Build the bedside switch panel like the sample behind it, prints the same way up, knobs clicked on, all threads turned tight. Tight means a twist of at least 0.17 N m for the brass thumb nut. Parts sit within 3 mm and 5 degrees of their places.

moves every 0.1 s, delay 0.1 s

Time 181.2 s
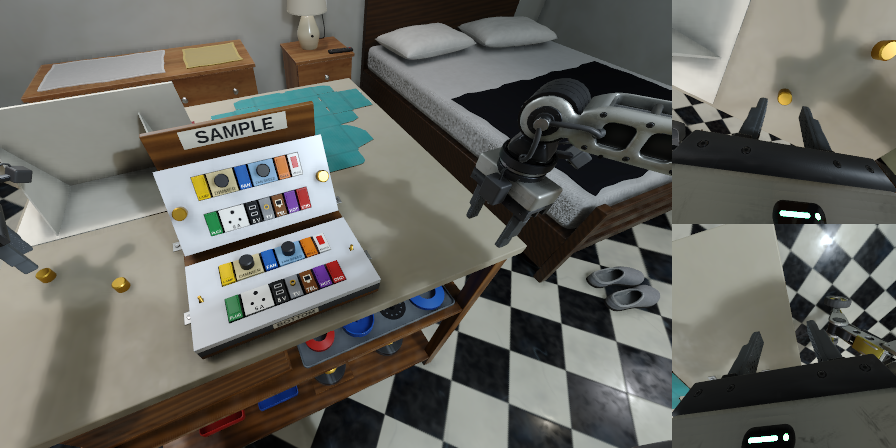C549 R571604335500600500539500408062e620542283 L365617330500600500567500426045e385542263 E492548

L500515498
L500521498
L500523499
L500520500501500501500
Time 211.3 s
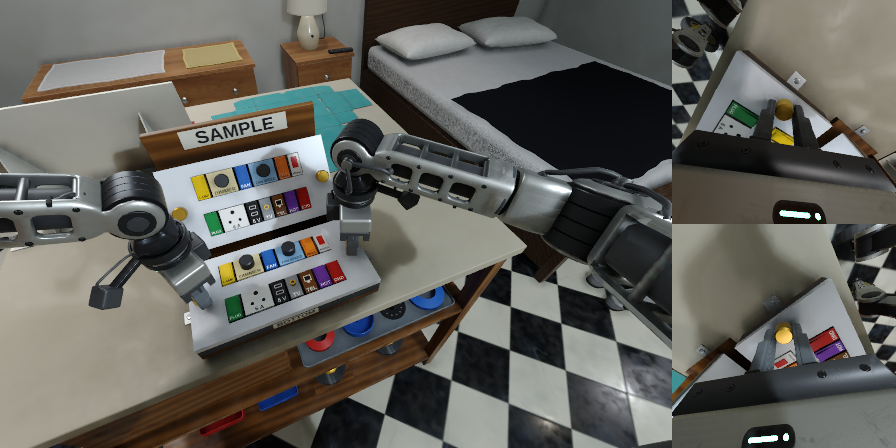C549 R513618337500600500502500400024e577566305 L448619311500600500423500564024e393535274 E492548

R500500500500446500500 L500500500499446500500
R500500501500446500500 L500500500500445500500e499502499
R500500500500446500500 L500500500500445500500
R500500500500446500500 L500500500500445500500
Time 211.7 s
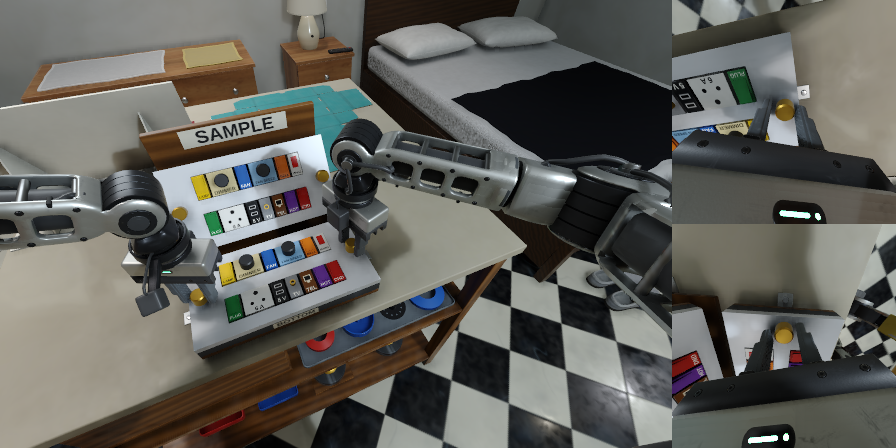C549 R513618337500600500571500430033e578562306 L448618311500600500400500492033e392537274 E492548

R500500500500446500500 L499500499500445500500
R500500500500446500500 L499500500500445500500e500503499
R500500500500446500500 L500500500500445500500
R500500500500446500500 L501500501500446500500
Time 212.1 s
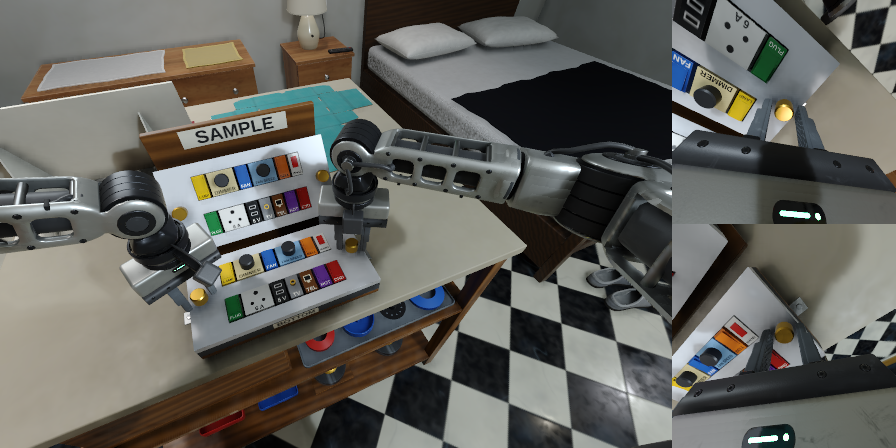C549 R513618337500600500600500501033e578559308 L448619311500600500437500422033e392539273 E492548

R500500500500446500500 L500501500500446500500e499502499
R500500500500445500500 L500501499499445500500
R500499500500445500500 L500499500499445500500
R500500500500446500500 L500500500500445500500
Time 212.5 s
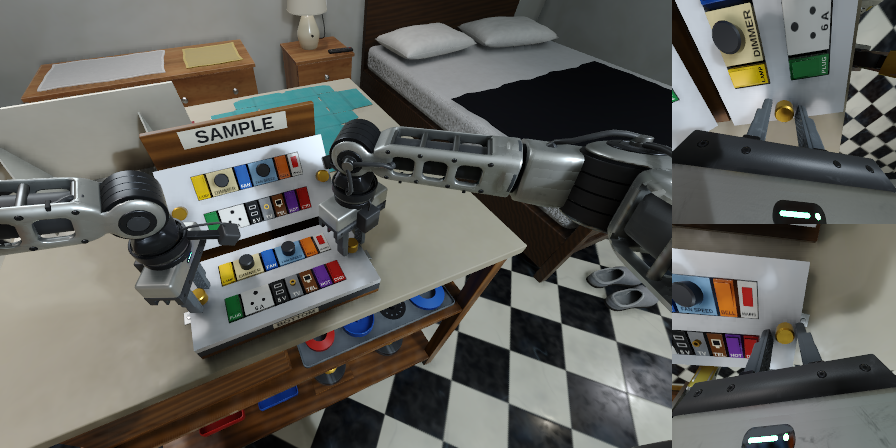C549 R513618337500600500569500572033e579556309 L448618311500600500511500401033e392540273 E492548

R500500501500446500500 L500500500500445500500
R500500500500446500500 L500500499500445500500e500504499
R500500500500446500500 L500500500500446500500
R500500500500446500500 L500500500500446500500
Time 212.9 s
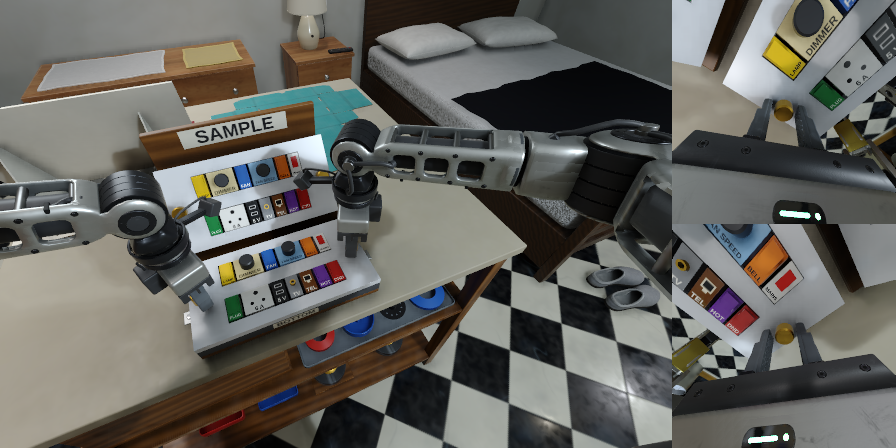C549 R513618337500600500498500600033e579553310 L448618311500600500579500439033e391542272 E492548

R500500500500446500500 L500500500499445500500e501504500
R500500500500446500500 L500500500499445500500
R500500500500446500500 L500500501500445500500
R500500500500445500500 L499500500500445501500e500504499
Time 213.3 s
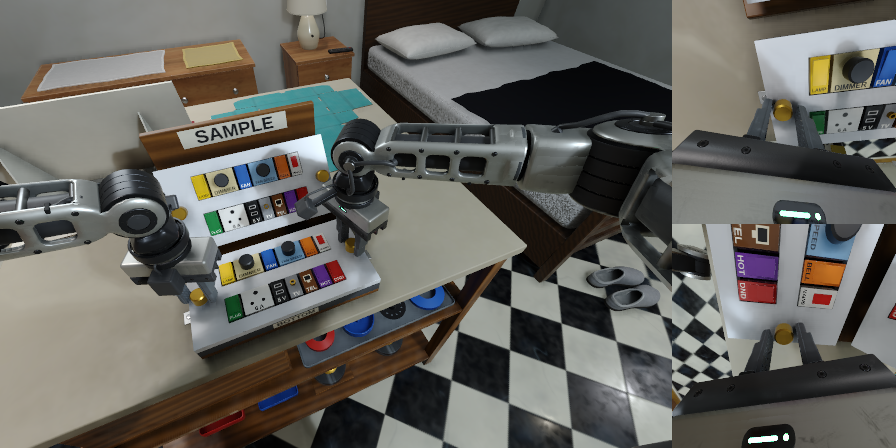C549 R513618337500600501427499569033e579551310 L448618311500600500599500514033e391544271 E492548

R500500500500445500500 L500500500500446500500
R500500500500446500500 L501500500500446500500
R500500500500446499500 L500500499500445500500e500503499
R500500500500446499500 L500500500500445500500
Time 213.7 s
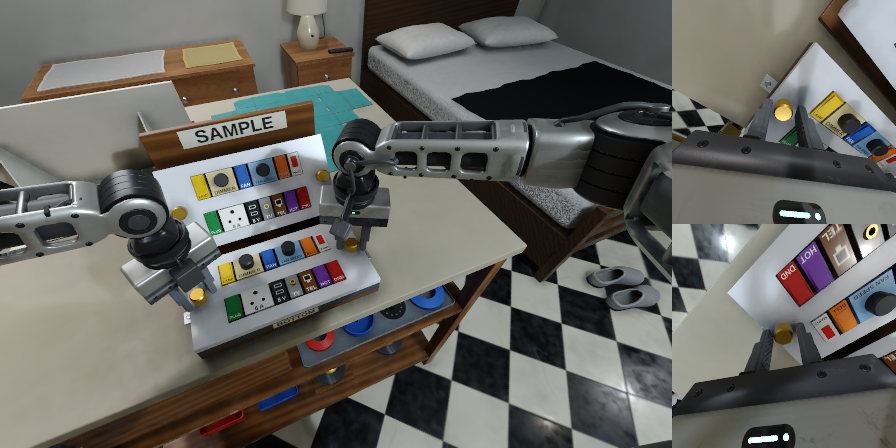C549 R513618337499600500400499496033e579549311 L448618311500600500559500581033e391546270 E492548

R500500500500446500500 L500500500500445500500
R500500500500449500500 L500500500500449500500
R500499500500468500500 L500500500500468500500
R500500500500488500500 L500500500500488500500
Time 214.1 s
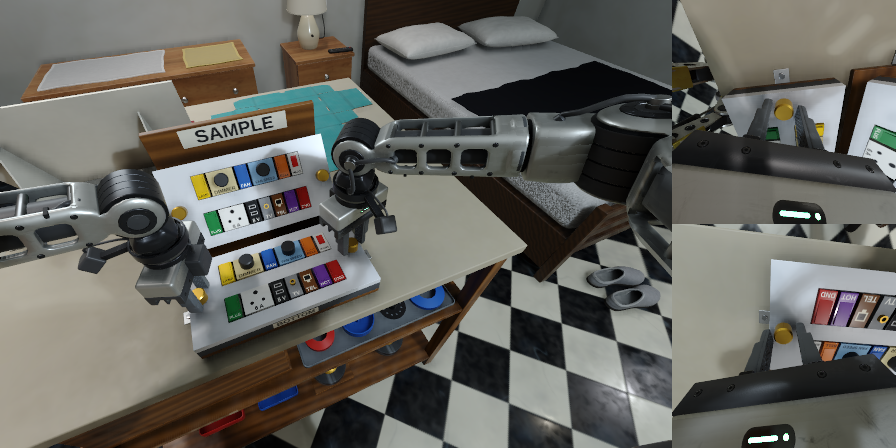C549 R513618337500600500429500430033e578547311 L448618311500600500489500599033e391548270 E492548

hold
L500500500500500500500
R500500500500501500467 L500500500500501500467
R500500500500508500500 L500501500500508500500
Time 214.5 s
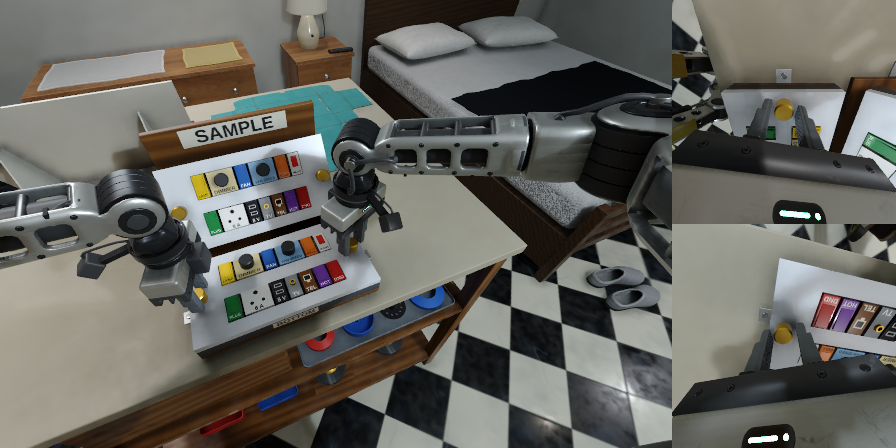C549 R513618337500600500432500427030e578547311 L448618311500600500484500599033e391548269 E492548

R499501499500517500500 L500501500500517500500e501496502
R499501499499532500500 L500501501500532500500
R499501499499545500500 L500501501500546500500
R499501499500552500500 L500501501500553500500
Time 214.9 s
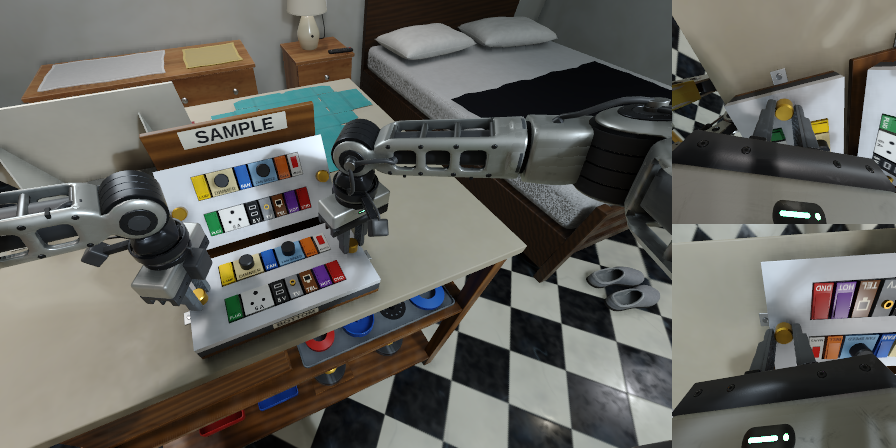C549 R513618337500600500411500454024e578548311 L448618311500600500518500598024e391548270 E492548

R499501499500553500500 L500501501500554500500e500495502
R499501499500553500500 L500501501500553500500
R499500499500553501500 L500501501500553500500e501494503
R499500499500553501500 L500501501500554499500
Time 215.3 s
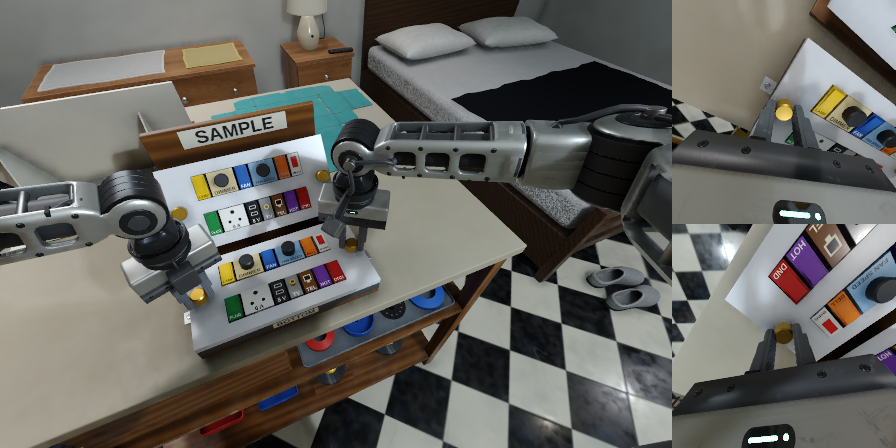C549 R513618337500600500404500528024e578549311 L448618311500600500582500558024e391546271 E492548

R499500499500554500500 L500501501500554499500
R499500499500554501500 L500501501501554500500e501493503
R499500499500553501500 L501501502501554500500
R499500500500553501500e501502499 L501501502500554499500
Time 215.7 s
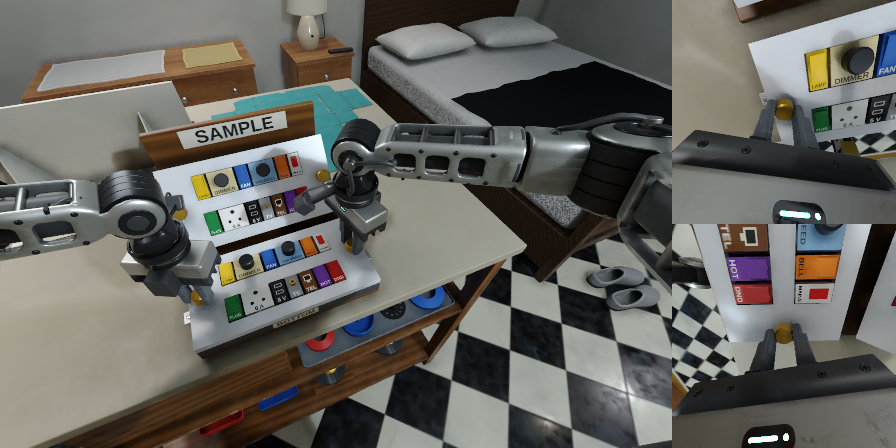C549 R513618337500600500451500587024e579551310 L448618311500600500599500483024e391543271 E492548

R499500500500553501500 L501501502500554499500
R499500500500553500500 L501501501501554499500
R499500500500553500500 L501501501501554499500
R499500500500553500500 L501501501500554499500
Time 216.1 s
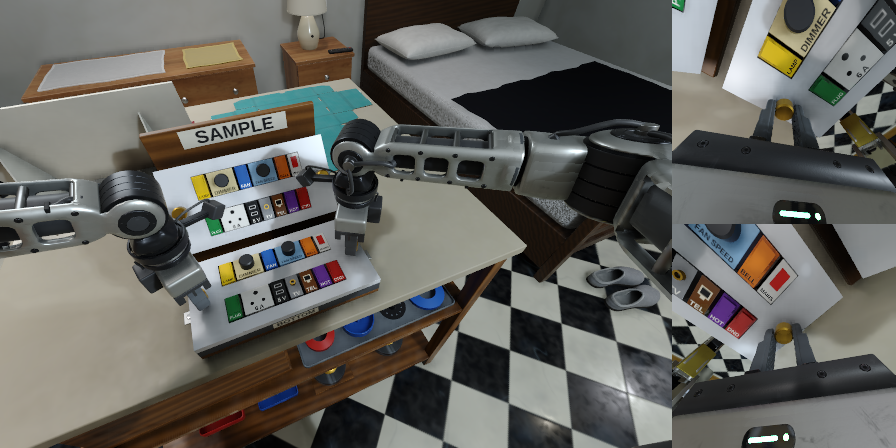C549 R513618337501600500526500597024e579553310 L448618311500600500558500419024e391542272 E492548

R499500500500553500500 L502501501500554500500e502493504
R499500500500553500500 L502501501500554499500
R499500500501553500500 L502501501500554499500
R499500500501553500500 L502501501500554499500
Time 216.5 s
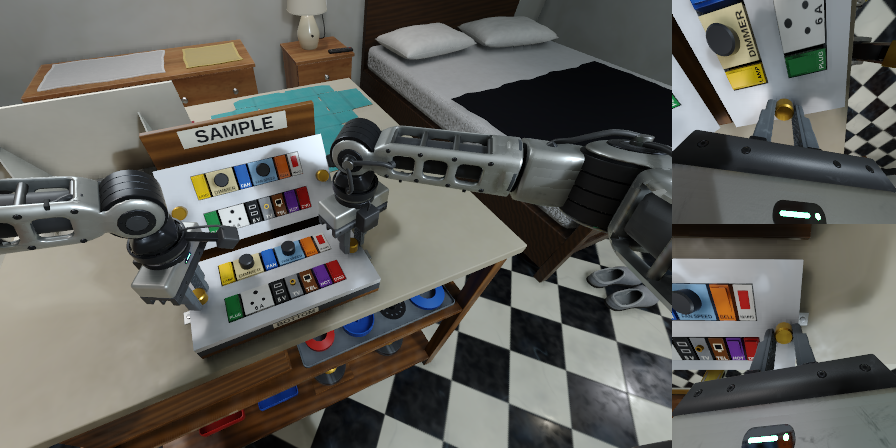C549 R513618337500600500586500551024e579556309 L448618311500600500485500401024e392539273 E492548

R499500500500553500500 L502501500500554499500
R499500500500553500500 L502500500500554499500e502493503
R499500500500553500500 L502500500500554499500
R499500500500553500500 L501500500500554499500
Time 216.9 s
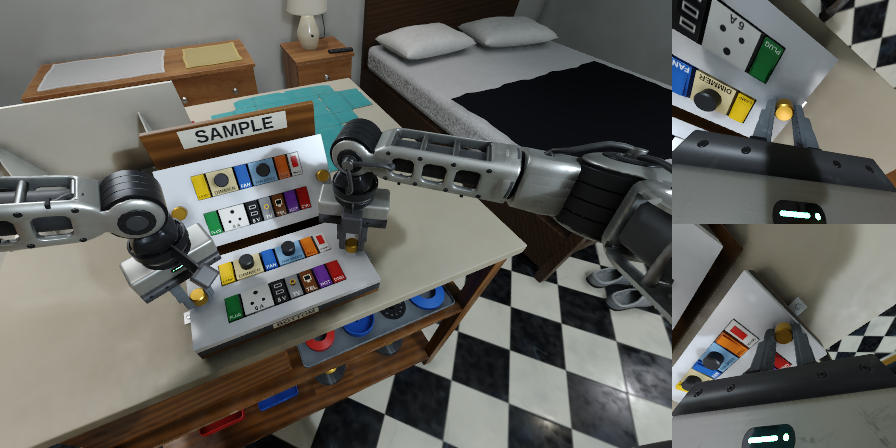C549 R513618337500600500597500476024e578559308 L448618311500600500420500441024e392538273 E492548

R499500500500552500500 L501500500500554499500
R499500500500552500500 L501500500500553499500
R500500500500553500500 L501500500500553499500e501494502
R500500500500553500500 L501500500500553499500
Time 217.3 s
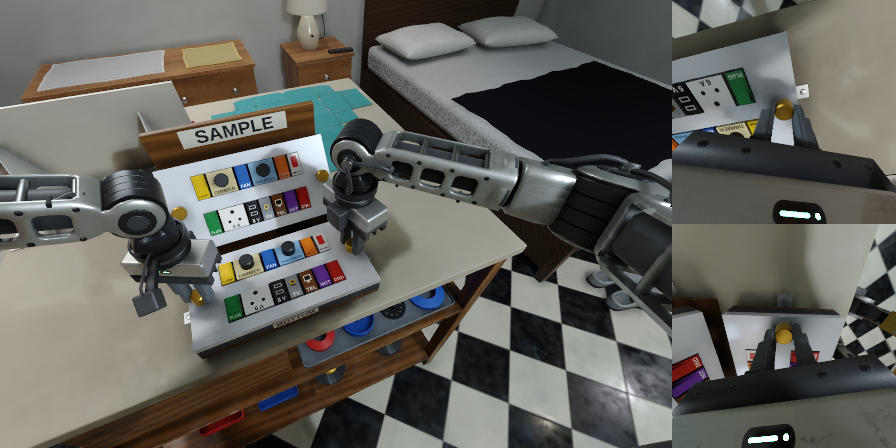C549 R513618337500600499554500416024e578562307 L448618311500600500401500514024e392537274 E492548

R500500500500549500500 L501500500500550499500
R499500499500532500500 L501500500500532499500
hold
L500500500500502499500
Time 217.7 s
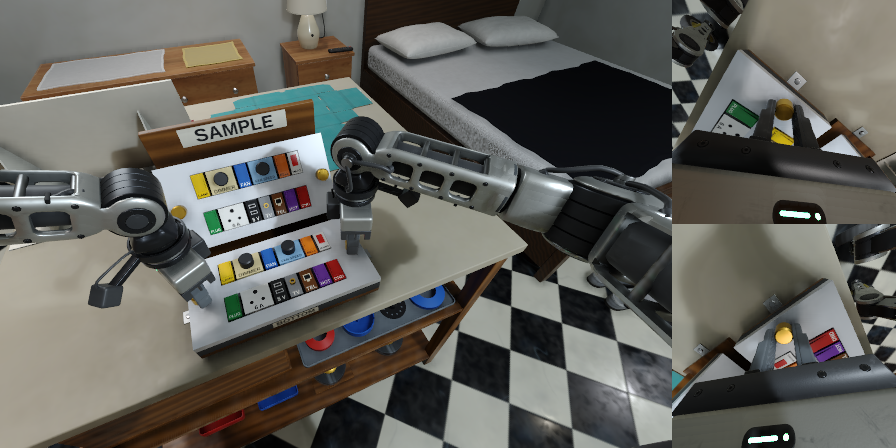C549 R513617337500600500499500400024e577565305 L448618311499600500424500565024e393535274 E492548

hold
hold
R500500499500478500510 L500500500500478500510
R500500499500456500509 L500500500500455500509
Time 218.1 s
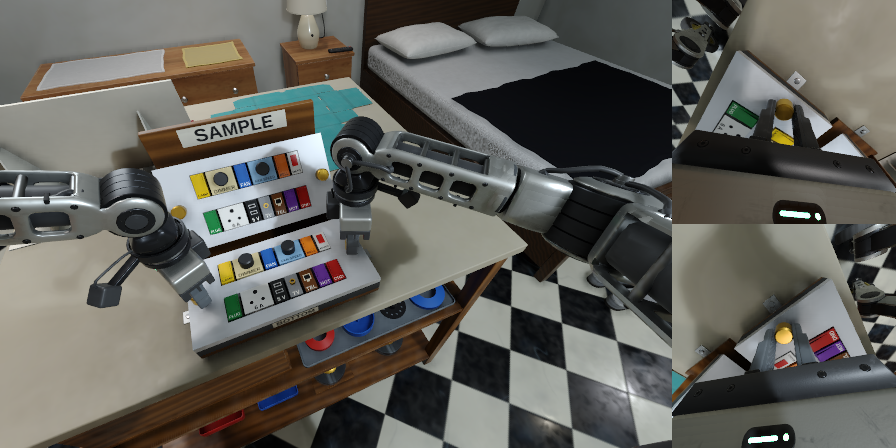C549 R513617337500600500502500400025e577565305 L448618311500600500423500564024e393535274 E492548

R500500500500446500500 L500500500500446500500e499501499
R500500501500445500500 L500501500500446500500
R500500501500445500500 L500500500500445500500
R501500500501446500500 L500500500500445500500
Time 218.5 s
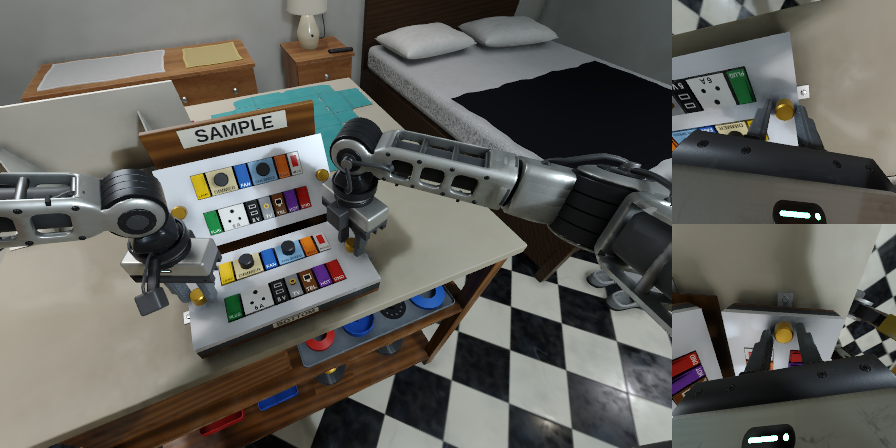C549 R513618337500600499571499430033e578562307 L448618311500600500400500492033e393536274 E492548

R500500500500446500500 L500500500500445500500e500504499
R500500500500446500500 L500500500500445500500
R500500500500446500500 L500500500500445500500
R500500500500446500500 L500501500500445500500e498503498
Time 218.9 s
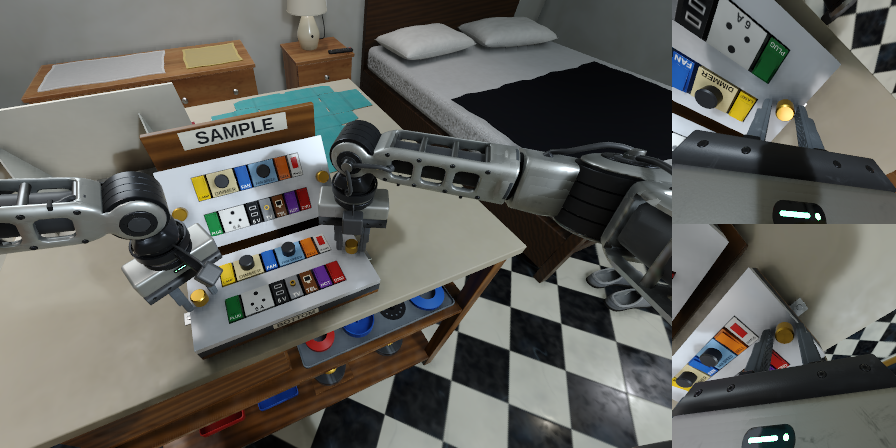C549 R513619337500600500600500501033e578559308 L448619311500600500437500422033e392539273 E492548

R500499500500446500500 L500500500500446500500
R500500500500445500500 L500500500499446500500
R500500500500445500500 L500500500499445500500
R500500500500446500500 L500500500500445500500e500503499
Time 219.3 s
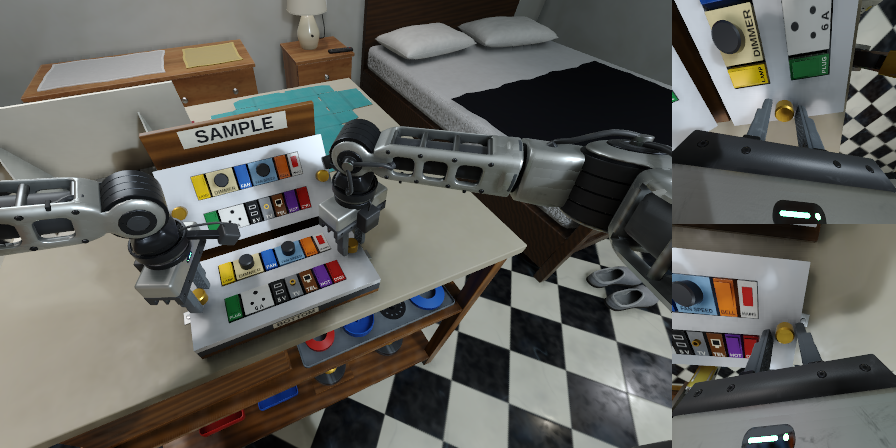C549 R513618337500600500569500573033e579556309 L448618311500600500511500401033e392540273 E492548

R500500501500446500500 L500500500500445501500
R500500500500446500500 L500500500500445500500
R500501500500446500500 L500500500500446500500e500505499
R500499500500446500500 L500500500500446500500
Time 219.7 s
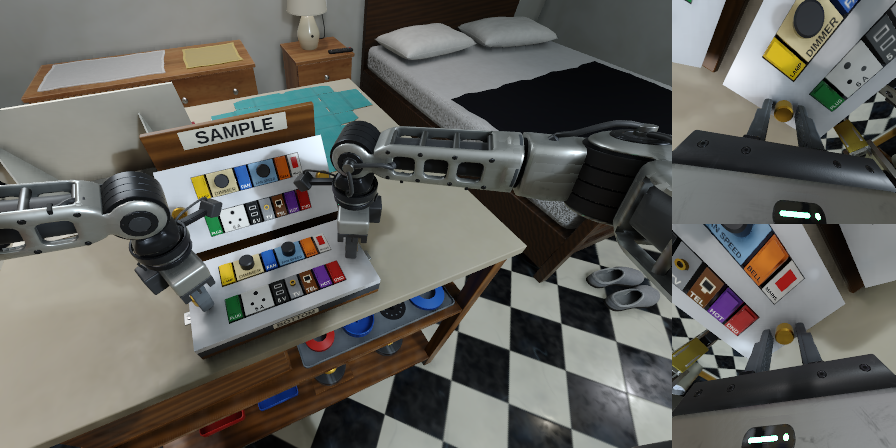C549 R513618337500600500497500600033e579553310 L448619311500600500579500439033e391543272 E492548

R500499500500446500500 L500500500500445500500
R500500500500445500500 L500500499500445500500e500503499
R500500500500445500500 L500500500500445500500
R501500500500446499500 L500500500500445500500
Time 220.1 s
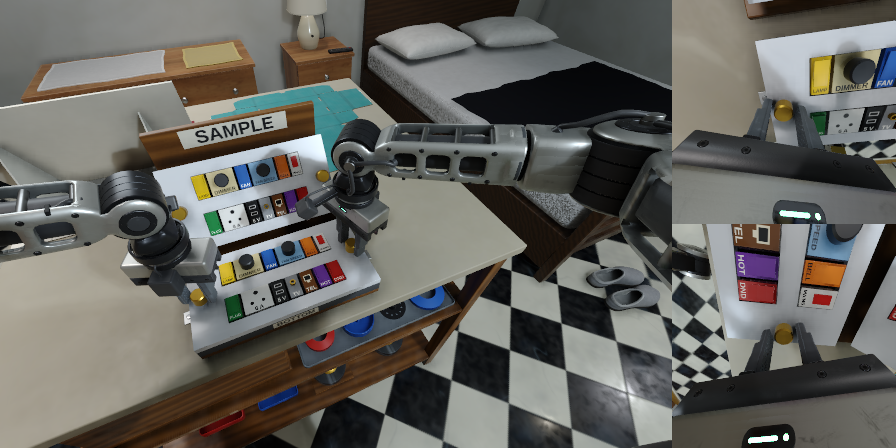C549 R513618337500600501427499568033e579551310 L448618311500600500599500514033e391544271 E492548

R500500500500446500500 L500500500499445500500
R499500500500446500500 L500500500500446500500e500503499
R500500500500446500500 L500500500500446500500
R500500500500446499500 L500500500500445500500
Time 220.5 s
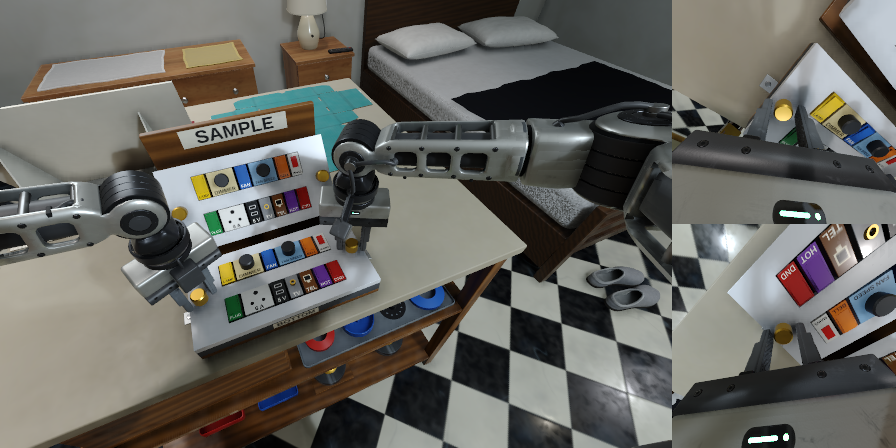C549 R513618337499600500400499496033e579549311 L448619311500600500559500581033e391546271 E492548

R500500500500445499500 L500500500500445500500e499504498
R500500500500449500500 L500500500500449500500
R500500500500468500500 L500500500500468500500
R500500500500488500500 L500500500500488500500
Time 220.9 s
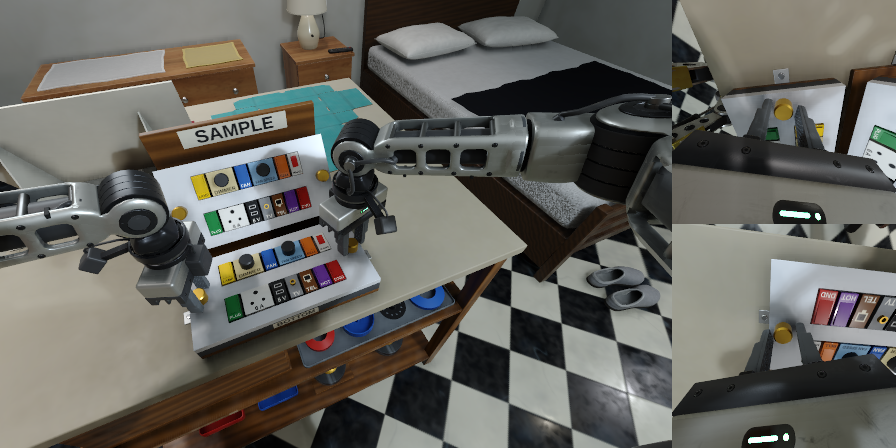C549 R513618337500600500429500429033e578547311 L449618311500600500489500599033e391548270 E492548

R500500500 L500500500500498500500
hold
R500500500500501500467 L500500500500501500467
R500501500500508500500 L500501500500508500500
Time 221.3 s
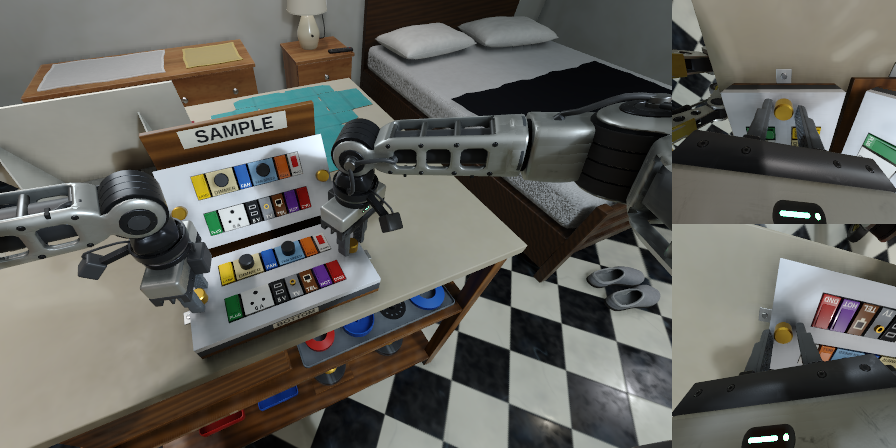C549 R513618337500600500432500426030e578547311 L448618311500600500484500599033e391548270 E492548

R499501499499517500500 L500501500500517500500
R499501499499532500500 L500501501500532500500
R499501499500545500500 L500501501500546500500e500494502
R499501499500552501500 L500501501500553500500
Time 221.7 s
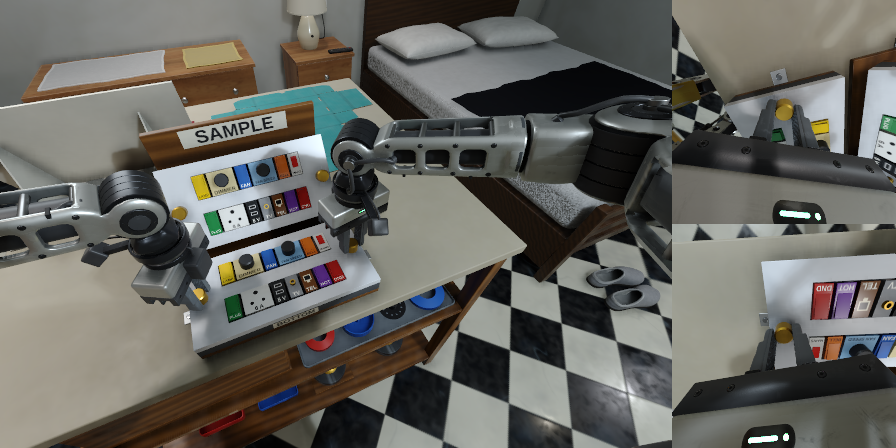C549 R513618337500600500412500453024e578547311 L448618311500600500518500598024e391548270 E492548

R499501499500553501500 L500501501500554500500
R499501499500553500500 L500501501500553500500
R499501499500553500500 L500501501500554499500e500494502
R499501499500553501500 L500501501500554499500
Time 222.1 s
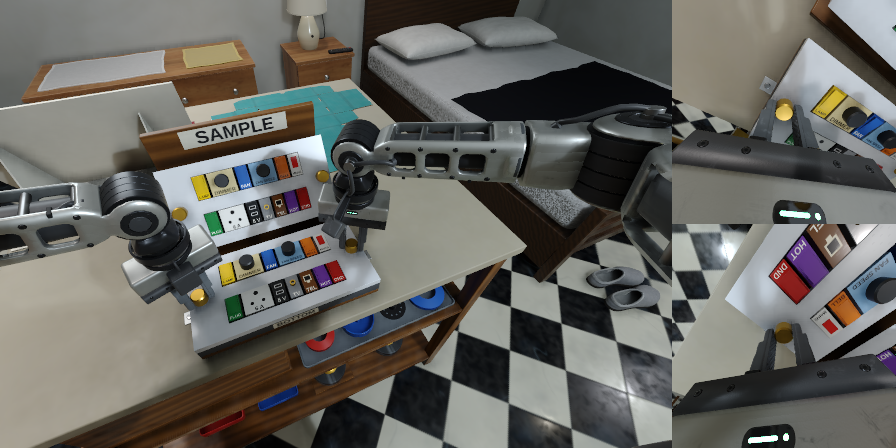C549 R513618337500600500404500528024e578549311 L448619311500600500582501558024e391546271 E492548

R499501499500553501500 L500501502501554499500
R499501499500554501500 L500501502501554499500e501495502
R499501499500554501500 L501501502501554499500
R499501499500553501500 L501501502501553499500
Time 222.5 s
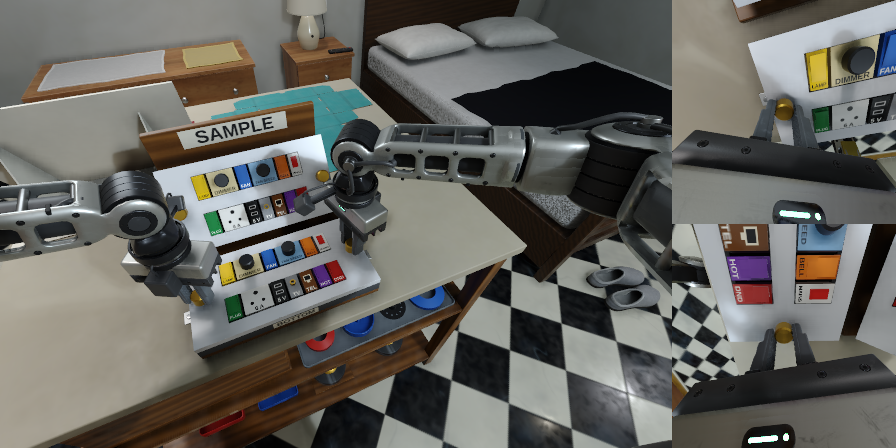C549 R513618337500600500451500587024e579552310 L448619311499600499599500483024e391544271 E492548

R499501499500553501500 L501501502501554499500
R499501500500553501500 L501501502500554499500e501493503
R499501500500553500500e500503499 L501501501500554499500
R499501500500553500500 L502501501500554499500
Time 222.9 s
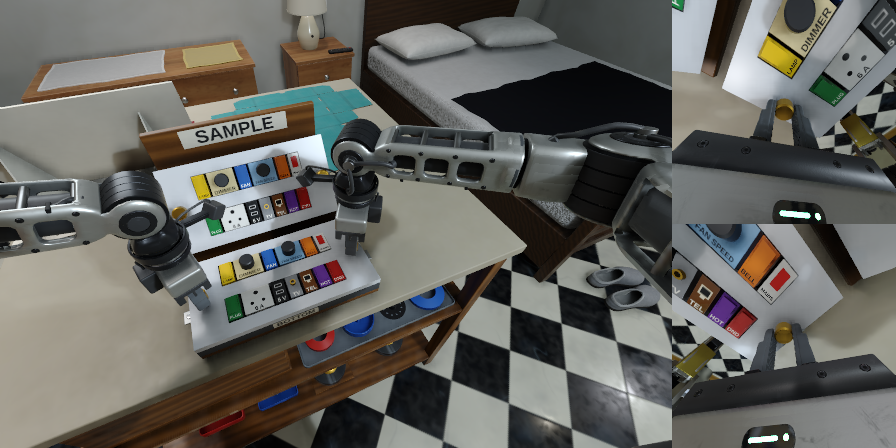C549 R513618337500600500525500597024e579554310 L448618311499600500559500419024e391541272 E492548

R499501500500553500500 L502501501500554499500
R499501500500553500500 L502501501500554499500
R499501500500553500500 L502501501500554499500
R499501500500553500500 L502501501500554499500e501495502
